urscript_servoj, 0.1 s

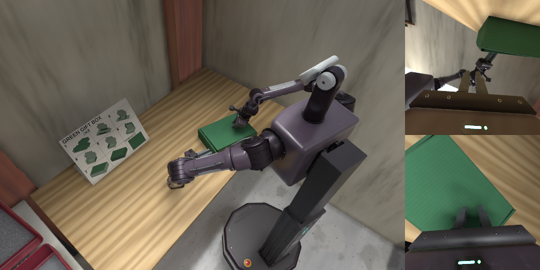R joints 70 31 -97 96 -54 -35 93, 513 -55 880, 39 13 -91, 73 -65 22, 26. L joints 51 53 -122 64 70 71 -83, 394 206 916, -2 -100 0, 100 -2 -8, 13. Torso joints 808. Base. Camera -292 684 2073, 54 -34 -77, -52 -85 1
servoj([1.2242, 0.5464, -1.6914, 1.6822, -0.9359, -0.6101, 1.6285]) # right
rq_move(194) # right
servoj([0.8835, 0.9196, -2.1307, 1.1214, 1.2173, 1.2409, -1.4423]) # left
rq_move(225) # left
set_torso([0.808])
set_base([0.000, 0.000, 0.0000])

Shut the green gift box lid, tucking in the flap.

servoj([1.2170, 0.5509, -1.7035, 1.6903, -0.9045, -0.6394, 1.6141]) # right
servoj([0.8819, 0.9190, -2.1280, 1.1198, 1.2169, 1.2421, -1.4411]) # left
set_base([0.000, 0.000, 0.0001])
